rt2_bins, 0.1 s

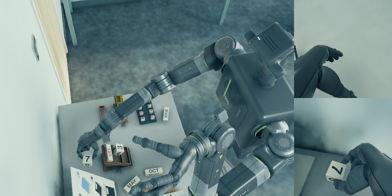R 660 -53 102, 16 41 -90, 97 -22 7, 22, tips 15 20 124, 16 69 125, 7 44 63, -10 42 56, -22 41 51. L 508 284 751, 96 -24 11, -23 -97 -8, 96, tips 15 12 123, 21 -106 124, 4 -106 125, -13 -107 122, -28 -104 102. Base. Camera 562 520 1354, -16 -54 -82, -97 23 3

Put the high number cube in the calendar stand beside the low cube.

0 120 126 140 117 122 136 238 129 127 128 128 128 128 128 128 128 128 129 127 128 128 128 128 128 128 128 128 128 0 128 128 128 128 128 128 128 128 128 128 128 128 128 128 128 128 128 128
